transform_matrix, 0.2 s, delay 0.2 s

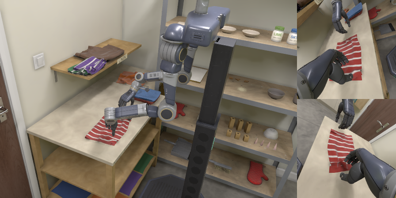R 437 -57 884, 2 4 -100, 39 92 4, 41, tips 15 19 124, 21 75 125, 4 74 125, -13 75 121, -28 77 109. L 397 196 884, 3 -3 -100, -48 88 -4, 40, tips 15 -19 124, 21 -74 125, 4 -74 125, -12 -75 121, -27 -76 109. Base. Camera -221 1254 1837, 31 -80 -50, -91 -40 7
right matrix: -0.922 0.386 0.023 0.437 0.387 0.921 0.037 -0.057 -0.007 0.043 -0.999 0.884; gripper: 0.041; thumb: 0.015 0.019 0.124; index: 0.021 0.075 0.125; middle: 0.004 0.074 0.125; ring: -0.013 0.075 0.121; little: -0.028 0.077 0.109
left matrix: -0.877 -0.480 0.032 0.397 -0.481 0.876 -0.029 0.196 -0.014 -0.041 -0.999 0.884; gripper: 0.040; thumb: 0.015 -0.019 0.124; index: 0.021 -0.074 0.125; middle: 0.004 -0.074 0.125; ring: -0.012 -0.075 0.121; little: -0.027 -0.076 0.109
base: 0.000 0.000 0.000

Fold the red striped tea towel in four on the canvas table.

right matrix: -0.922 0.385 0.023 0.439 0.386 0.922 0.037 -0.061 -0.007 0.043 -0.999 0.887; middle: 0.004 0.075 0.125; little: -0.027 0.076 0.109
left matrix: -0.878 -0.478 0.031 0.398 -0.479 0.877 -0.029 0.195 -0.013 -0.041 -0.999 0.887
